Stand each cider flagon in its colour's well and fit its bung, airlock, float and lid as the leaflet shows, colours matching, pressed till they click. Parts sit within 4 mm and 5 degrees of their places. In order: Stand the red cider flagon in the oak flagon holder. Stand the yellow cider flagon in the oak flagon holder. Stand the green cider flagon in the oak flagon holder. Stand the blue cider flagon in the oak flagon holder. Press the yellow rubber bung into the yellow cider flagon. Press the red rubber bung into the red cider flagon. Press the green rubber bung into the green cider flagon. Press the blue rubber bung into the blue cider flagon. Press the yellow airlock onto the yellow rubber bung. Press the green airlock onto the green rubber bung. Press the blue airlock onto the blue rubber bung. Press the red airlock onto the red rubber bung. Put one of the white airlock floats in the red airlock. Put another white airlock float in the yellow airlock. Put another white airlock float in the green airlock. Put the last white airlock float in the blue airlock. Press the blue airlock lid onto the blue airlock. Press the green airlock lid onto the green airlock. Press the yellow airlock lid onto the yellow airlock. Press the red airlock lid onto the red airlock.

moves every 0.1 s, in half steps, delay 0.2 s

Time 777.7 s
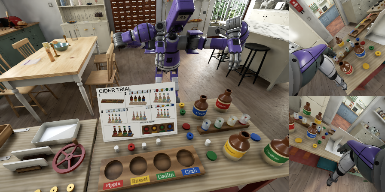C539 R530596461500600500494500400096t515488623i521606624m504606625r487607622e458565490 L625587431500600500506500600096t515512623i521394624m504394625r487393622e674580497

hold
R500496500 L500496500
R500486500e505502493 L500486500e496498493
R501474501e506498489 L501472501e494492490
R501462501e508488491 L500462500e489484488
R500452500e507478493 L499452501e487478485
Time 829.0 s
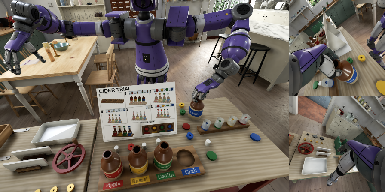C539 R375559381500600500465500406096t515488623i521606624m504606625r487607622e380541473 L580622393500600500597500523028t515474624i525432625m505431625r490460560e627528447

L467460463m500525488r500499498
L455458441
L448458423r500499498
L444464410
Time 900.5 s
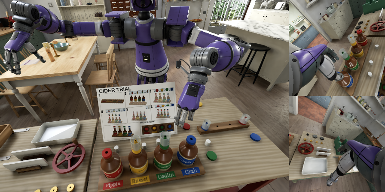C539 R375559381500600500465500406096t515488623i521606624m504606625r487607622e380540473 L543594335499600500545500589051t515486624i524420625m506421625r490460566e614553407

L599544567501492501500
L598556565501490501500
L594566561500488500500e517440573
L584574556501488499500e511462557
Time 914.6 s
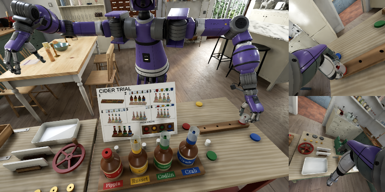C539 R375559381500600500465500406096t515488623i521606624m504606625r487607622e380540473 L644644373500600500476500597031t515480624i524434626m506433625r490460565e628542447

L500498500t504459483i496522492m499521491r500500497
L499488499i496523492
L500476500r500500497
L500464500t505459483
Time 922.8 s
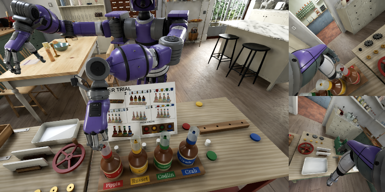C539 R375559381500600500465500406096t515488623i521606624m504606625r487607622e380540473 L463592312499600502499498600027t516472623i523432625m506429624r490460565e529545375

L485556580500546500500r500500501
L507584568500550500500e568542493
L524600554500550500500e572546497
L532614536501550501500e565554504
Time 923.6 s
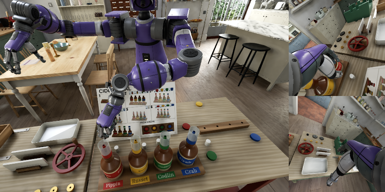C539 R375559381500600500465500406096t515488623i521606624m504606625r487607622e380540473 L464623335500600500560500580034t515478624i523429626m506429625r490460566e551562375

L496572501500522500500
L494552500501514501500
L494534500499508501500
L497516500
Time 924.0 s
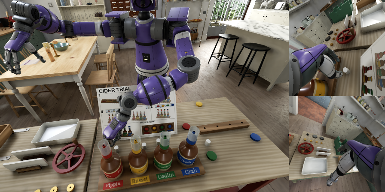C539 R375559381500600500465500406096t515488623i521606624m504606625r487607622e380540473 L464640336501600500574499567034t515478624i523429626m506429625r490460566e549569377

L500506500500500500500
hold
L500500500
hold
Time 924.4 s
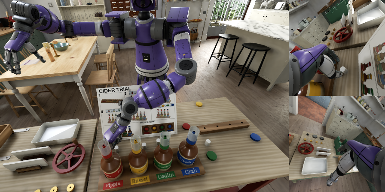C539 R375559381500600500465500406096t515488623i521606624m504606625r487607622e380540473 L464643336500600500576500565034t515478624i523429626m506429625r490460566e548570378

L497508500
L499518501
L499532501
L500540500
L500536500
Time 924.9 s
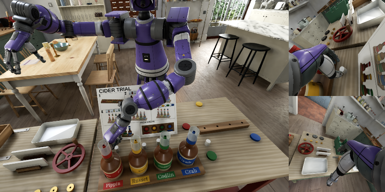C539 R375559381500600500465500406096t515488623i521606624m504606625r487607622e380540473 L463646336500600500576500565034t515478624i523429626m506429625r490460566e547572379

L500524500t500497500i500503500m500502500
L500516500t500496500i500502500m500501500e493502501
L500510500t501491498i500504499m500503499r500500498
Lt500496500i500505500m500504500r500501500
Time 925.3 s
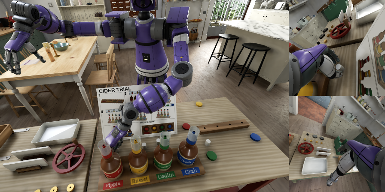C539 R375559381500600500465500406096t515488623i521606624m504606625r487607622e380540473 L463652336500600500576500565032t515476625i523431626m506430625r490460566e544575380

Lt500497500r500500501
Li500504500m500503501r500500501
Lt500497500i500505500m500504500
Lt500497500i500505500m500505500
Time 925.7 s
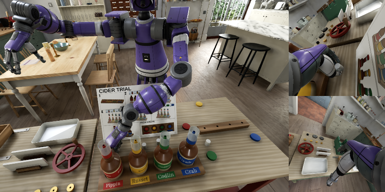C539 R375559381500600500465500406096t515488623i521606624m504606625r487607622e380540473 L463653336500600500576500565022t515471624i523436626m506433625r490460566e544575380

Lt500496500i500505500m500505500
Lt500501500i500500499m500505500
Lt500498499i500502499m500500499
Lt501492498i500504499m500501499r500500498
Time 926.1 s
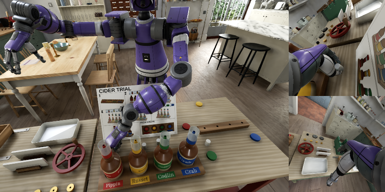C539 R375559381500600500465500406096t515488623i521606624m504606625r487607622e380540473 L463653336500600500576500565016t515470625i524439626m506438626r490460566e544575380

Lt501490498i499505499m500501499r500500497
Lm500503499r500500497
L500498500i499505498r500500497
L500488500m500504499r500500497
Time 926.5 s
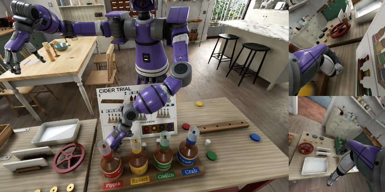C539 R375559381500600500465500406096t515488623i521606624m504606625r487607622e380540473 L463653336500600500576500565015t515469624i524439626m506438625r490460564e544575380

L500472500t500492498r500500497
L501452499i499506499r500500497
L501436499r500499497
L500414497t501491497r500499497
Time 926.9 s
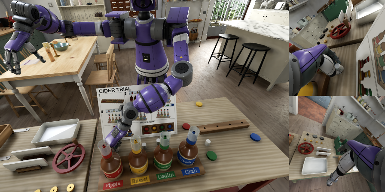C539 R375559381500600500465500406096t515488623i521606624m504606625r487607622e380540473 L463649336500600500576500565015t515469624i524440625m506438625r490460560e546572379

L500396497m500504498e524442482
L501378492500502500500t501490497i499506498r500499498e522430480
L502370487t501489497e517428483
L501366477501504499500r500499499e509432486
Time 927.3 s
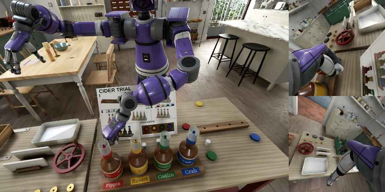C539 R375559381500600500465500406096t515488623i521606624m504606625r487607622e380540473 L463630335500600500576500565015t515469624i524440626m506439625r490459557e551561375

L498368467r500499500e498434491
L495380449e481442493
L494400433e465454496
L501428419500496500500e455468500
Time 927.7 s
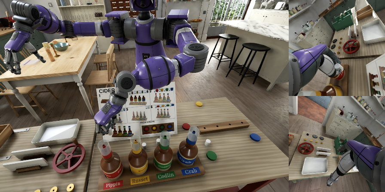C539 R375559381500600500465500406096t515488623i521606624m504606625r487607622e380540473 L464603330500600500577500564014t515469624i524440626m506439625r490457556e551548373

L508456421500494500500
L512480436500494500500
L513496457
L508508476
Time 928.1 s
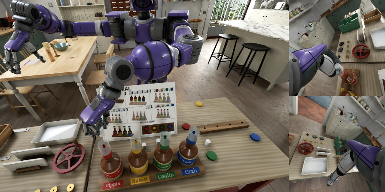C539 R375559381500600500465500406096t515488623i521606624m504606625r487607622e380540473 L464589314500600501575499566014t515469624i524440626m506439625r490457556e541543373

L503514492t502489497i498507497
L500512500
L500504500
hold
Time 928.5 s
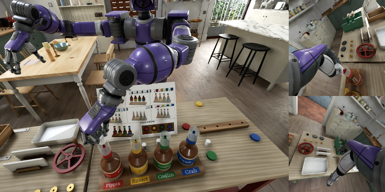C539 R375559381500600500465500406096t515488623i521606624m504606625r487607622e380540473 L465591309500600501575499566014t515469624i524440625m506439625r490457556e540544373

hold
L500504500500500503500
L497506500
L499508501501500504500
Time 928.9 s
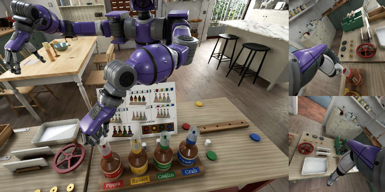C539 R375559381500600500465500406096t515488623i521606624m504606625r487607622e380540473 L465591309500600500575500567014t515469624i523440625m506439625r490457556e540545373

L499506501501500504500
L500512500
L499514499
L500516500
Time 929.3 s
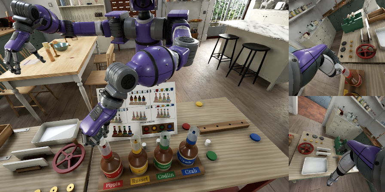C539 R375559381500600500465500406096t515488623i521606624m504606625r487607622e380540473 L465593309497600501575501567014t515469624i523440625m506439625r490457556e541546373

L500516500
L500516500
L500516500t501492498i499505499m500503499
L500510500t500497500i500502500m500501500
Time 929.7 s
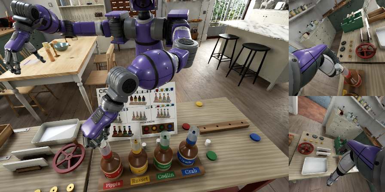C539 R375559381500600500465500406096t515488623i521606624m504606625r487607622e380540473 L465596309497600501575502567014t515469624i523440625m506439625r490457556e541548373

Lt500501500i500499500m500499500
Lt500501500m500499500
Lt500502500i500498500m500498500
Lt500502500i500498500m500497500
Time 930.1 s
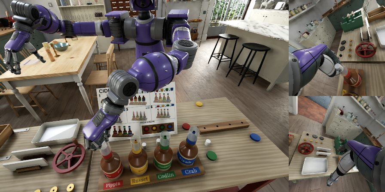C539 R375559381500600500465500406096t515488623i521606624m504606625r487607622e380540473 L465598309497600501575502567017t515470624i524439626m506438625r490457556e541549373

Lt500505500i500493500m500495500r500501501
Lt500504500r500501505
Lt500502500m500497500r500501505
Lr500501506
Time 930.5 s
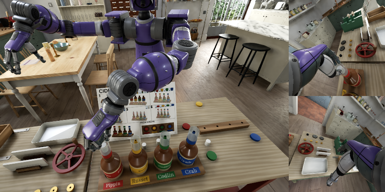C539 R375559381500600500465500406096t515488623i521606624m504606625r487607622e380540473 L465598309497600501575502567025t515474624i524434626m506434625r490458557e541549373

L500498500t500501500i500498500m500498500r500501505
L500488500t500503500i500497500m500497500r500501504
L500476500
L500470500
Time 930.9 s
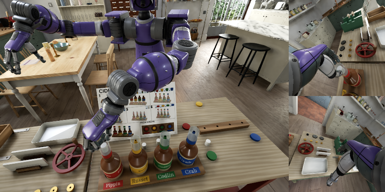C539 R375559381500600500465500406096t515488623i521606624m504606625r487607622e380540473 L465597309497600501575501567030t515475624i524430626m506431625r490459564e541548373

L503472503
L513482512499504499500
L528496526499510499500e551494495
L545508548500514497500e581500498
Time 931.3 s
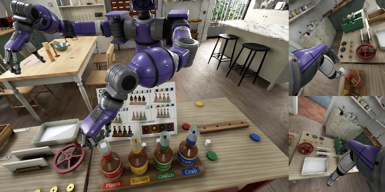C539 R375559381500600500465500406096t515488623i521606624m504606625r487607622e380540473 L465592310497600501575502566034t515478624i524429626m506429625r490460565e543546373

L558518566501516499500e599506503
L572534581500514497500
L576550585501508499500
L575570578501504499500
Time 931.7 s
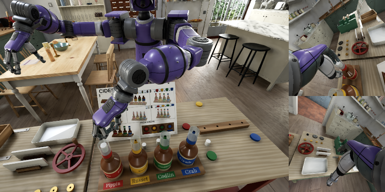C539 R375559381500600500465500406096t515488623i521606624m504606625r487607622e380540473 L476594321499600500581501559034t515478624i524428626m506429625r490460565e563547374

L571584565
L564602548
L553610530e544536525
L539614516501502499500
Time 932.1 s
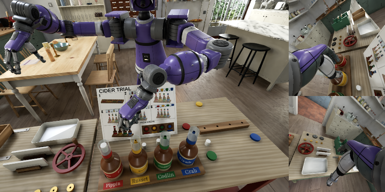C539 R375559381500600500465500406096t515488623i521606624m504606625r487607622e380540473 L491609336499600499582501557034t515478624i524428626m506429625r490460566e581555380

L526610509
L512598505
L507578502
L503556500
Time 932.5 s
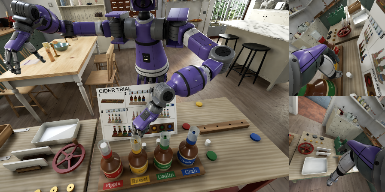C539 R375559381500600500465500406096t515488623i521606624m504606625r487607622e380540473 L498632339500600500583500556034t515478624i524428626m506429625r490460566e583563383

L503538500
L500518500
hold
hold
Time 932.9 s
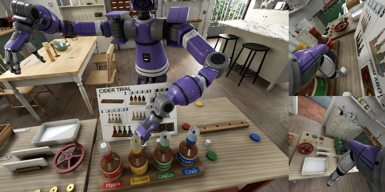C539 R375559381500600500465500406096t515488623i521606624m504606625r487607622e380540473 L499643339500600500583500556034t515478624i524428626m506429625r490460566e581568384

hold
L500508500
L500518500
L500532500
L500540500
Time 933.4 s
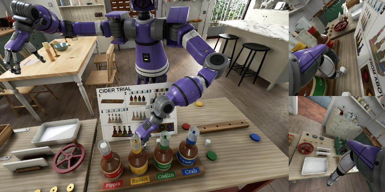C539 R375559381500600500465500406096t515488623i521606624m504606625r487607622e380540473 L499644340500600500583500556034t515478624i524428626m506429625r490460566e581569384

L500536500
L500526500t500497500i500503500m500503500
L500516500t500495500m500502500
L500510500t501491498i500505499m500503499r500500498
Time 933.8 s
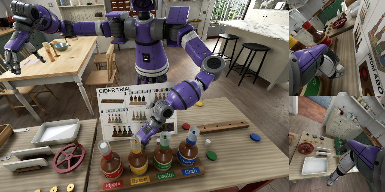C539 R375559381500600500465500406096t515488623i521606624m504606625r487607622e380540473 L499651339500600500583500556034t515478624i524429626m506429625r490460566e579572384

Lt500496500i500505500m500504500r500500501
Lt500497500i500505500m500504500r500500501
Li500504500m500504501
Lt500497500i500505500m500505500
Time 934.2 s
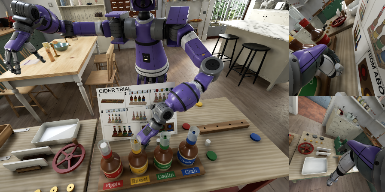C539 R375559381500600500465500406096t515488623i521606624m504606625r487607622e380540473 L499653339500600500583500556022t515471624i524434625m506433625r490460565e578573384

Lt500497500i500505500m500505500
Lt500499500i500505500m500505500
Lt500498499i500501499m500501499
Lt501493498i499502499m500502499r500500498
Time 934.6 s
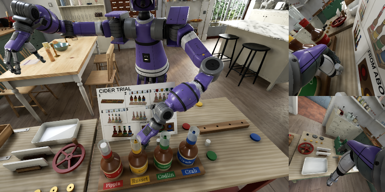C539 R375559381500600500465500406096t515488623i521606624m504606625r487607622e380540473 L499653339500600500583500556017t515470624i524439626m506438626r490460566e578573384

Lt501488497i499503499m500503498r500500497
L500498500t501488497i499505498m500504498r500500497
L500490500i499506498m500505498r500500497
L500476500i499507498m500506498r500500497e506482495
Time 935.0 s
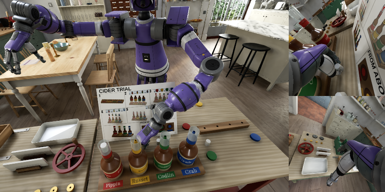C539 R375559381500600500465500406096t515488623i521606624m504606625r487607622e380540473 L499653339500600500583500556015t515468624i524439626m506438625r490460564e578573384

L500460500r500500497
L500444500i499506498r500500497
L500428500
L501414499r500499497
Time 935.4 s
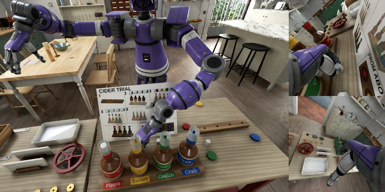C539 R375559381500600500465500406096t515488623i521606624m504606625r487607622e380540473 L499647339500600500583500556014t515468624i524440625m507439625r490460560e581568384

L502398496500498500500
L502386493e520444496
L501382489r500499499e513442494
L500380482501498499500e506444492
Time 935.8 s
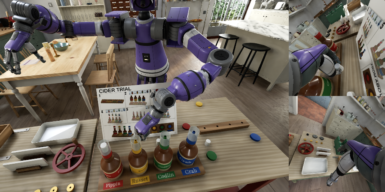C539 R375559381500600500465500406096t515488623i521606624m504606625r487607622e380540473 L499628339500600499582500557014t515469624i524440625m507439625r490459557e585559383

L495384470e495452488
L491392457e481456485
L482404438500502500500e463462479
L479426428500504500500e448472477
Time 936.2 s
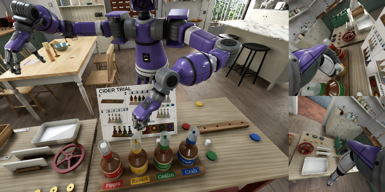C539 R375559381500600500465500406096t515488623i521606624m504606625r487607622e380541473 L499604334500600500582500558014t515469624i524440625m507439625r490458556e585549381

L479452425e442484477
L481476434e445492480
L486492451e458498486
L492498467
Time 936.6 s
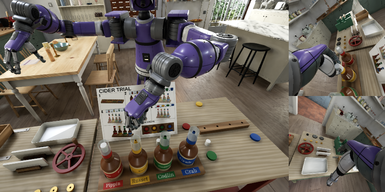C539 R375559381500600500465500406096t515488623i521606624m504606625r487607622e380540473 L495590319500600500583500556014t515469624i524440625m507439625r490458556e573544376

L498508486
L500514494
L500510500
L500504500
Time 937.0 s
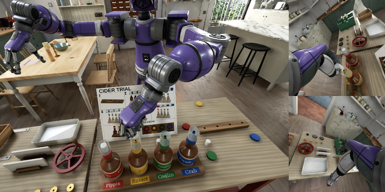C539 R375559381500600500465500406096t515488623i521606624m504606625r487607622e380541473 L493590314500600500583500556014t515469624i524440625m507439625r490458556e569545375

hold
hold
L500506500500500503500
L497512500498500504500
L497516500
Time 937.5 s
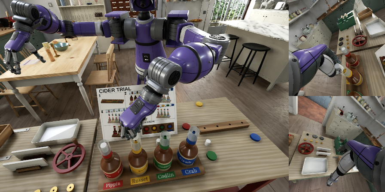C539 R375559381500600500465500406096t515488623i521606624m504606625r487607622e380541473 L493591314500600500583500556014t515469624i524440625m507439625r490458556e570546375

L499518501
L500518500
L500516500
L500516500
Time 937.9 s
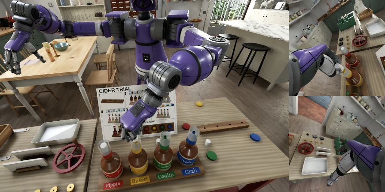C539 R375559381500600500465500406096t515488623i521606624m504606625r487607622e380541473 L493595314499600499583502556014t515469624i524440625m507439625r490458556e570548375

L500516500t501492498i499504499m499504498r500499500
L500510500t500497500i500501500m500501500r500499500
Lt500501500i500499500m500499500r500501500
L500500500t500501500i500499500r500501500
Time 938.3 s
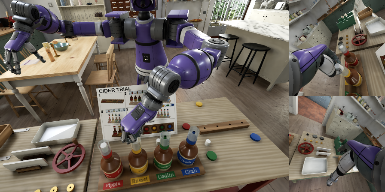C539 R375559381500600500465500406096t515488623i521606624m504606625r487607622e380541473 L493598314499600499583502556015t515469624i524439625m506439625r490457556e570549375

Lt500502500i500498500m500498500
Lt500502500i500498500m500497500
Lt500505500i500494500m500494500r500500502
Lt500504500r500501505
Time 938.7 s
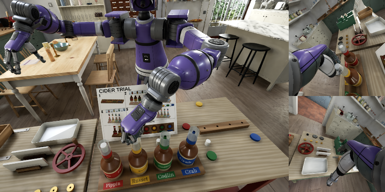C539 R375559381500600500465500406096t515488623i521606624m504606625r487607622e380541473 L493598314499600499583502556019t515471624i524437626m506436626r490458556e570549375

Lr500501505
Li500498500r500501506
L500498500t500502500i500498500m500499500r500501505
L500488500t500503500i500497500m500498500
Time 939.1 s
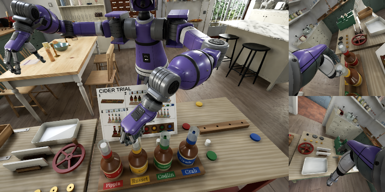C539 R375559381500600500465500406096t515488623i521606624m504606625r487607622e380541473 L493598314499600499583502556028t515475624i524432626m507431626r490459561e570549375

L500476500m500498500r500500502
L500470500
L503472503
L509482510
